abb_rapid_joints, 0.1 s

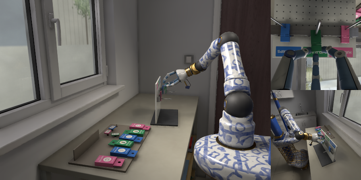R joints 81 33 17 91 -116 -61 4, 455 -432 1089, 88 15 -45, 7 90 43, 20, tips 0 -20 146, 20 13 148, -9 5 147. Torso joints 528. Base. Camera 174 983 1351, 32 -92 -21, -95 -33 -2
MoveAbsJ [81.5,33.4,16.6,91.3,-115.5,-60.7,4.2], vmax, fine, tool0;
g_MoveTo 20.1;
Set_thumb [0.0,-20.5,145.6];
Set_index [19.9,12.7,148.1];
Set_middle [-8.9,4.7,146.8];
Set_torso [527.7];
Set_base [0.0,0.0,0.0];

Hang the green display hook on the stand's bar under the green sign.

MoveAbsJ [80.2,34.3,16.2,89.4,-116.8,-61.2,6.9], vmax, fine, tool0;
g_MoveTo 5.1;
Set_thumb [0.0,-12.2,142.0];
Set_index [11.6,2.3,143.5];
Set_base [-0.1,-0.2,0.0];
